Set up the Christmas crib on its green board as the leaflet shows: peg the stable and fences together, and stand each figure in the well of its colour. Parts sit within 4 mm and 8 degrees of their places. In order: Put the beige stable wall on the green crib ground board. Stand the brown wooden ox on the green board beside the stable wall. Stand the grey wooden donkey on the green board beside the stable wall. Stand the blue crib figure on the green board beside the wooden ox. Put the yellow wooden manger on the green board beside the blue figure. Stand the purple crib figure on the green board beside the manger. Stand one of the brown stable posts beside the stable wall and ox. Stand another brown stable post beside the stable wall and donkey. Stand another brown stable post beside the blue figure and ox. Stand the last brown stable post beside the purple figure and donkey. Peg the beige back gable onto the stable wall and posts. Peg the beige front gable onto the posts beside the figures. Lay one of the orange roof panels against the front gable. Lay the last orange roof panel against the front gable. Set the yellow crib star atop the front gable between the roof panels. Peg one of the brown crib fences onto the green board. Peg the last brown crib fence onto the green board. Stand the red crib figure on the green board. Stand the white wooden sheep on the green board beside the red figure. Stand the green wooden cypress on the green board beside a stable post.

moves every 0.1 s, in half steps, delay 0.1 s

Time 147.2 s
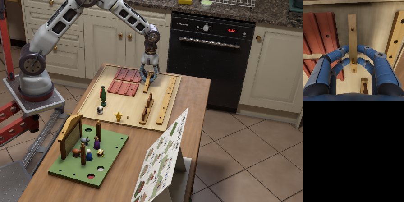C536 R515800724501600499598499479017t518483647i518516647m482516646r482484647e437684711

R498478499t500510497i500485495m500489496r500513495
R498450496t500519492i500474488m500478489r500525488
R496424488t500524488i500467481m500469483r500532482
R487400467
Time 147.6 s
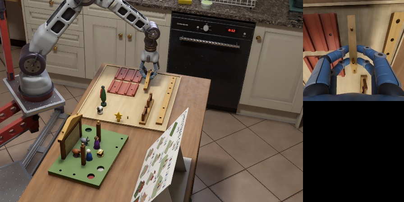C536 R514791723501600499598499479012t518485646i518513646m482514645r482486646e433681710

R477390442t500522489m500470484r500530484
R465398415i500468482
R458416400500502500500
R453438385
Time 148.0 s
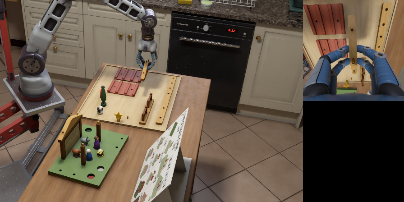C536 R508772707501600500598499478012t518486646i518513646m482514645r482486646e420672703

R451452377499502502500
R448466373499504502500
R447476372
R446486369500504500500
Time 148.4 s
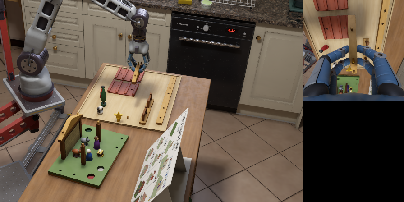C536 R497764682501600500597499476012t518486646i518513646m482514645r482486646e409667695

R447492367
R446496369499504502500
R446498369
R447500367497504501500
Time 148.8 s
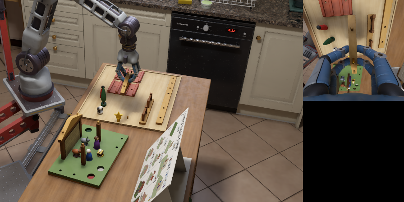C536 R486763656501600500597499474012t518486646i518513646m482514645r482486646e403666688

R447500367497504501500
R446500369
R446500369499504502500
R447500367
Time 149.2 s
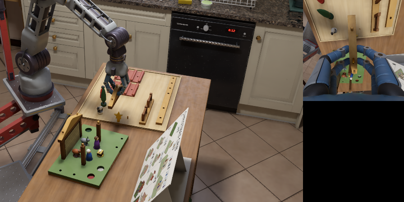C536 R474762629501600500596499472012t518486646i518513646m482514645r482486646e401667680

R447500367
R447500367497502501500
R448500370497504501500
R449502373
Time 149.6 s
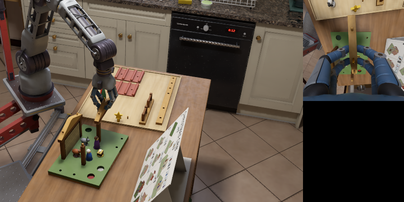C536 R463762603500600499595500470012t518486646i518513646m482514645r482486646e402670668

R453504380
R461512406
R473520437i500467481m500471485r500529485
R486520468
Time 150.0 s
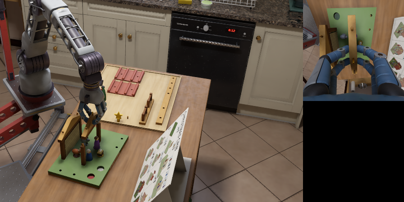C536 R455765583500600499595500469012t518486646i518513646m482514645r482486646e403675657

R498516487
R500508500500502500500
R502504501
hold
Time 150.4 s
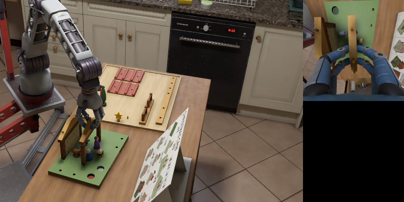C536 R454767582500600499595500469012t518486646i518513646m482514645r482486646e403675656

hold
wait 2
R500500500501502498500
R500502500501504498500
R498504499
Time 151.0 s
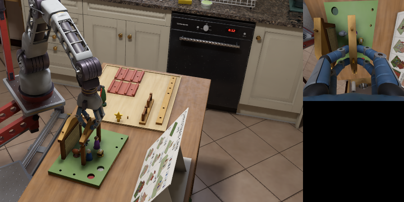C536 R455767582501600500595499467012t518486646i518513646m482514645r482486646e403675656

R500506500500502500500
R500508500
R500510500
R500512500
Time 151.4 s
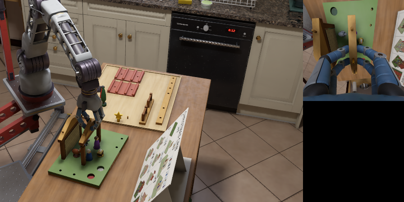C536 R455769582501600500594499466012t518486646i518513646m482514645r482486646e403676655

R500512500
R499512502
R499510502
R500508500
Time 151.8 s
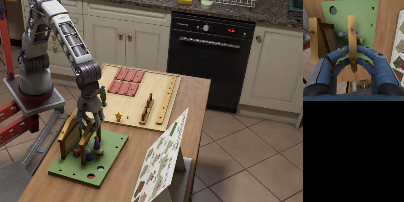C536 R454771582501600500594499466011t518486646i518513646m482514645r482486646e403676655

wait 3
R500500500500500500500t500512495i500482492m500485494r500515494
Rt500499500i500499500m500499500r500501500
Ri500501500m500501500r500499500
R500500500
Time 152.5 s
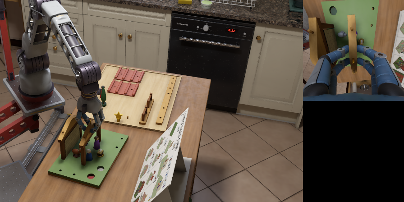C536 R454771582501600500594499467015t518483646i518515647m482516646r482484646e404676655

Rt500500499
Rt500499500i500500499m500501500r500500499
Rt500495500i500505500m500504500r500495500
R500498500t500490500i500511500m500510500r500490500
R500492500t500488500i500514500m500513500r500486500
R501482505t500488500i500514500m500514500r500487500
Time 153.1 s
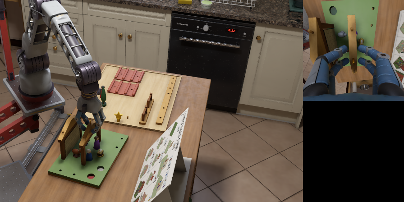C536 R454771582501600500594499467033t518474646i518524646m482524646r482476646e403676655

R505472526t500489500i500512500m500513500r500488500
R511468556t500489500i500512500m500512500r500489500
R518476593500498500500t500489500i500512500m500512500r500488500
R526488623
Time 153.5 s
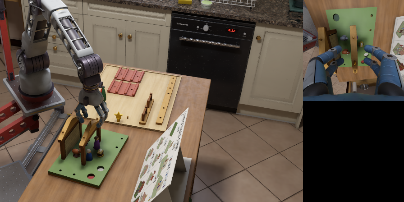C536 R457765592501600500594499467061t518461646i518538646m482539646r482462646e401672663

R528498639500496500500
R529500641500496500500
R528500643502496501500
R529500644502496501500
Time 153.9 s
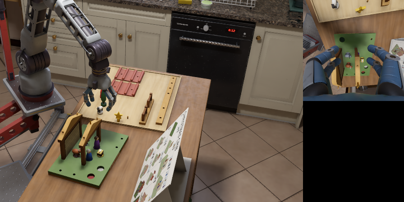C536 R463765620501600499595499469070t518457646i518543646m482544646r482457646e397666678

R530500643502494501500
R530500643
R528502643501494498500
R528504643
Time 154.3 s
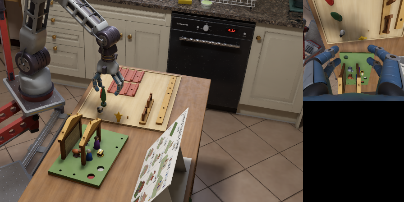C536 R469765649501600499596499473070t518457646i518543646m482544646r482457646e393663689

R530510643503494499500
R532516641502494501500
R530528640
R528538639503496499500
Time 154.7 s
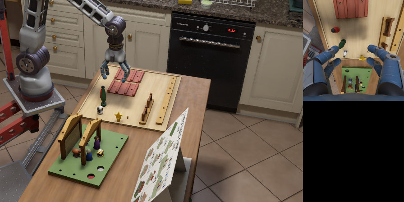C536 R475768677501600498597499476070t518457646i518543646m482544646r482457646e393663696

R528554632503496499500
R527570622
R522594602502498501500
R517608580
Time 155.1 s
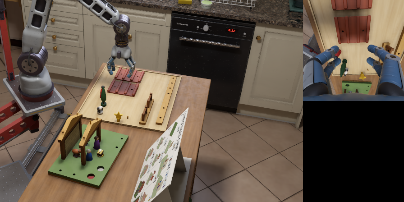C536 R480782702500600499598499478070t518457646i518543646m482544646r482457646e403665701

R512600549501498498500
R506580525
R503552507
R502530501
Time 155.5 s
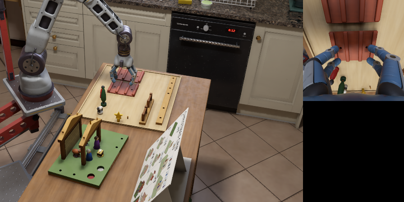C536 R482799709501600499598499479070t518457646i518543646m482544646r482457646e415670704

R500512500
hold
hold
hold
R501512498
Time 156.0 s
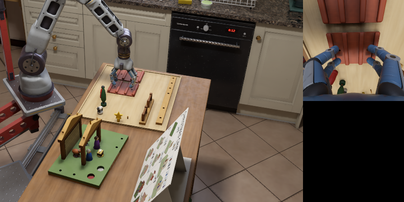C536 R482800709501600499598499479070t518457646i518543646m482544646r482457646e416670704

R501526498
R500530500
R500522500
R500512500
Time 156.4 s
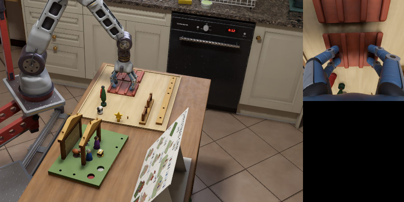C536 R482805709501600499598499479070t518457646i518543646m482544646r482457646e419672704

hold
Rm500500501
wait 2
Rt500504500i500496500m500496500r500504500
R500502500t500505500i500495500m500495500r500505500
Rt500505500i500495500r500505500
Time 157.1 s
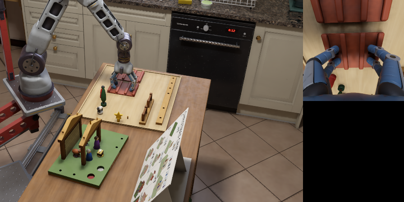C536 R482806709501600499598499479065t518460646i518541646m482542647r482459646e419672704

Rt500505500i500495500m500495500r500505500
Rt500505500i500495500m500495500r500505500
Rt500505500i500495500m500495500r500505500
Rt500499500i500495500m500495500r500505500
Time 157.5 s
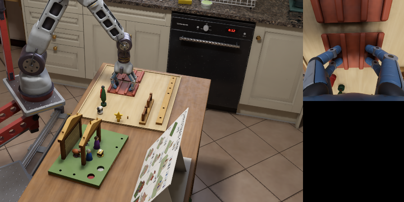C536 R482806709501600499598499479057t518463646i518537646m482538647r482462646e419672704

Ri500500501m500495500r500500501
Rm500495500
Rt500501500i500499500m500499500r500501500
Rt500508499i500490498m500491498r500510498
Rt500514498i500481496m500481496r500520496
Rt500518497i500474494m500475494r500526494
Ri500475494
hold
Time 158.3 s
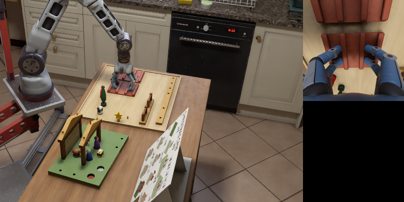C536 R482806709501600499598499479054t518464646i518535646m482535646r482464646e419672704

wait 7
R500498500
R500488500
R500466500
R500438500
R498410492502500501500
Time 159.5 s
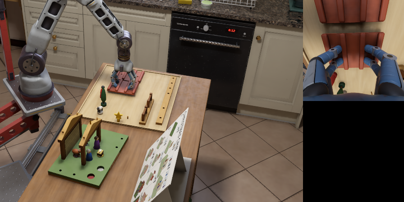C536 R482799709501600499598499479054t518464646i518535646m482535646r482464646e415670704

R495386481503500499500
R489374460503500499500
R481378442504502500500
R477394418505502499500
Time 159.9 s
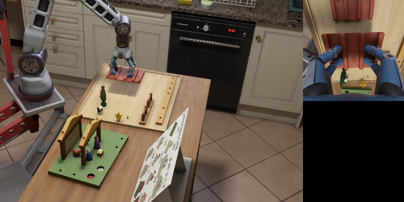C536 R480776702502600502598499479054t518464646i518535646m482535646r482465646e398664700

R471410401508502498500
R467424389508502498500
R463440379508502498500
R462454374508502498500
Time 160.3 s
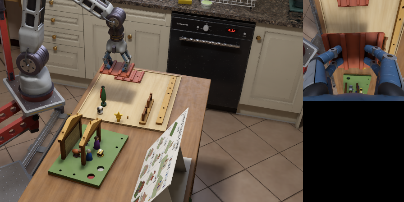C536 R473759680504600508597498477054t518464646i518535646m482535646r482465646e386662697

R462464369510504499500
R462472367511504497500
R461480364511504497500
R461488364511504497500
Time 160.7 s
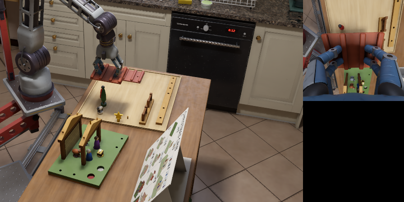C536 R465753654506599516597498475054t518464646i518535646m482535646r482465646e385662692

R461494364513502498500
R461496364513502498500
R461500364513504498500
R461502364511504497500
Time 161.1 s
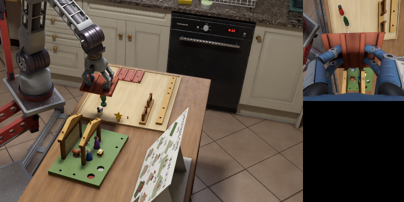C536 R456752627508597525596499473054t518464646i518535646m482535646r482465646e391664679

R459502363511504497500
R460502366511502497500
R460502366511502497500
R460504366510502499500
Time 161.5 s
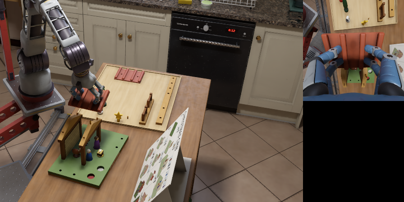C536 R448752600511594533596499471054t518464646i518535646m482535646r482465646e395671660

R461506364508504498500
R462520369508502498500
R463538379505502499500
R472554408504502500500
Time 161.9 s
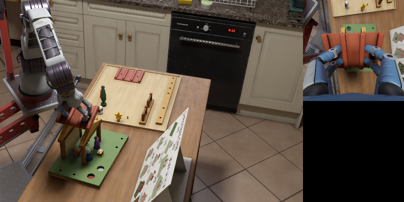C536 R440756574513592538595500469054t518464646i518535646m482535646r482465646e397685637

R482556445
R493548477500500500500
R500530496
R503516502
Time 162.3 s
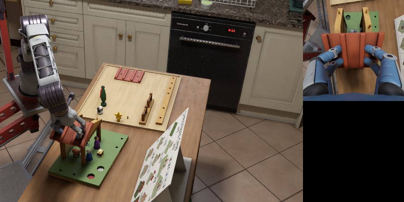C536 R437765567513591539595500469054t518464646i518535646m482535646r482465646e398691630

R502506504500500500500
hold
hold
R500498500
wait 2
R500500500
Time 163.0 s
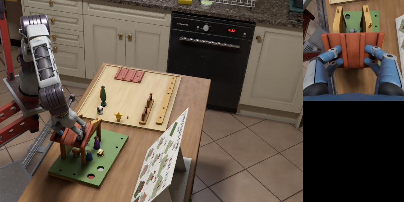C536 R438766567513591539595500469054t518464646i518535646m482535646r482465646e398691630

R500502500
R500504500
R500504500
R501506503
R501508505
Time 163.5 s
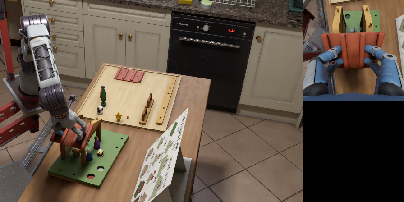C536 R438767567513591539595500469054t518464646i518535646m482535646r482465646e398691630

R501510505
R501510505
R502510504
R502510504
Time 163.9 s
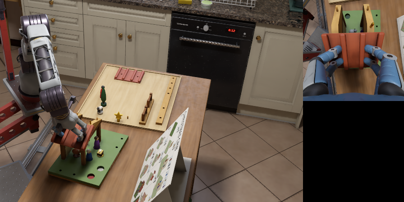C536 R438769569513591539595500469054t518464646i518535646m482535646r482465646e398691630

R501508503
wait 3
Rt500508498i500488498m500488498r500512498
R500498500t500499500i500499500m500499500r500501500
Ri500501500m500501500r500499500
hold
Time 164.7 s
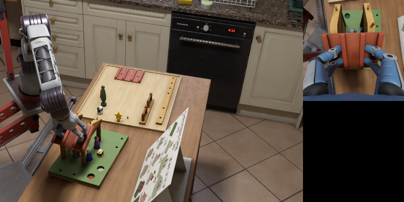C536 R438770569513591539595500469057t518463646i518536646m482536646r482463646e398691631

Rt500499500i500501500m500501500r500499500
hold
Rt500495500i500505500m500505500r500496500
Rt500494500i500507500m500507500r500494500
R500492500t500495500i500506500m500506500r500495500
R501478503t500498500
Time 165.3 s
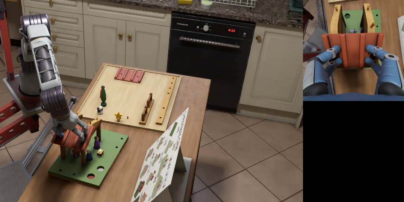C536 R438770569513591539595500469068t518457647i518541646m482541647r482458646e398691631

R503452514
R510434534
R521432574497498501500
R531448610495498501500
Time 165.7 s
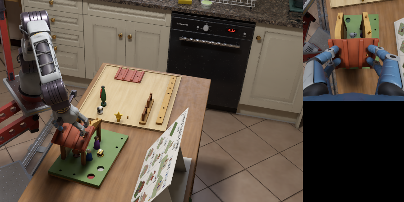C536 R439760573513591539595500469071t518456647i518543646m482543646r482457646e397684638

R538468633493498500500
R538486638492500502500
R539496640492498502500
R539498640492498502500
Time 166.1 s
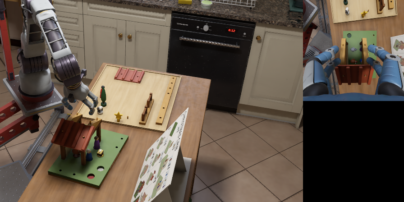C536 R447754599512593534595499470071t518456647i518543646m482543646r482457646e395671661

R539498640492498502500
R540498642492498502500
R540498642489496503500
R541500640489496503500
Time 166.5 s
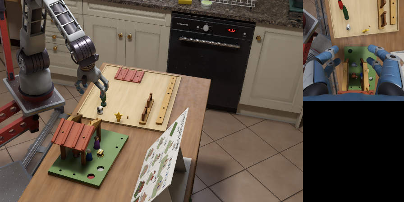C536 R456754628510596528596499471071t518456647i518543646m482543646r482457646e390664680

R539500640489498503500
R539500640490498501500
R539498640490496501500
R541500640491496504500
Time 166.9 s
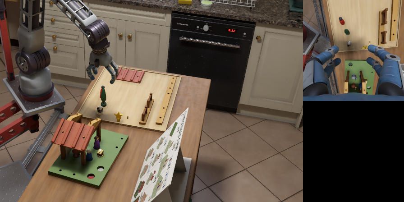C536 R464754656507598519596498474071t518456647i518543646m482543646r482457646e384662693

R541504640491498504500
R540508642491498504500
R540514642490498501500
R541520640492496502500
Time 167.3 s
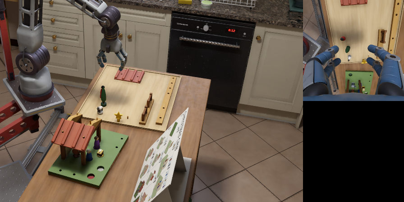C536 R472755684504599512597499476071t518456647i518543646m482543646r482457646e383661698

R541528637492496502500
R542536635492498502500
R538548633493498503500
R537562628493498503500
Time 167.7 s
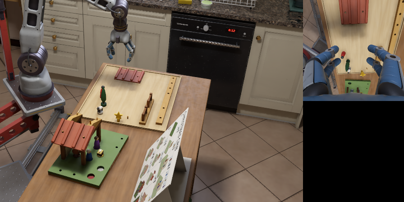C536 R480761712503600505597498478071t518456647i518543646m482543646r482457646e393663703

R534582617495498501500
R533596604496498500500
R526614581497500501500
R519622561499500502500
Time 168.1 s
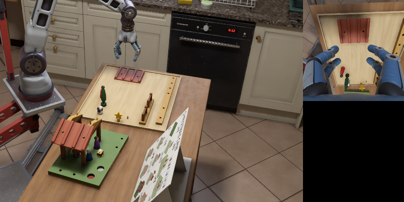C536 R487778734502600501598499479071t518456647i518543646m482543646r482457646e410668712

R511608535
R508584517500500500500
R504552505
R502532501
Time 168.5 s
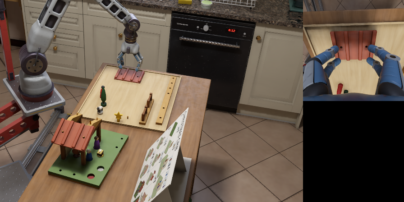C536 R489798741500600500598500479071t518456647i518543646m482543646r482457646e421674718

hold
hold
R500500500
hold
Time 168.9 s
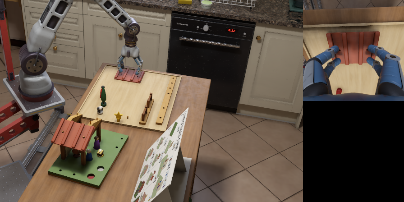C536 R489800741501600500598499479071t518456647i518543646m482543646r482457646e422675718

hold
R500514500
R500526500
R501530498
R501522498
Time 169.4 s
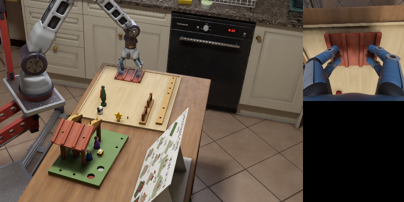C536 R489804741501600500598499479071t518456647i518543646m482543646r482457646e424676719

hold
hold
R499502502
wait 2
R500502500t500504500i500496500m500496500r500504500
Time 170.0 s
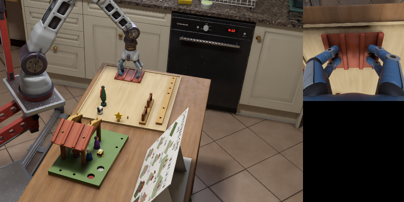C536 R489805741501600500598499479071t518456647i518544646m482544646r482457646e425677719

Rt500505500i500495500m500495500r500505500
Rt500505500
Rt500505500i500495500m500495500r500505500
Rt500505500i500495500m500495500r500505500
Rt500501500i500495500m500495500r500505500
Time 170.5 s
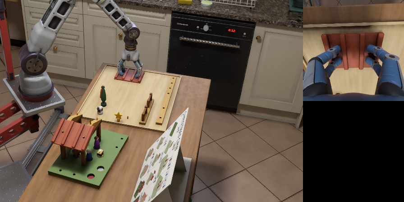C536 R489805741501600500598499479061t518462647i518539646m482539646r482461646e425677719

Rt500499500i500495500m500495500r500505500
Rt500499500i500495500m500495500r500500501
Ri500495500
Rt500504500m500496500r500505500
Rt500511499i500487498m500487498r500515498
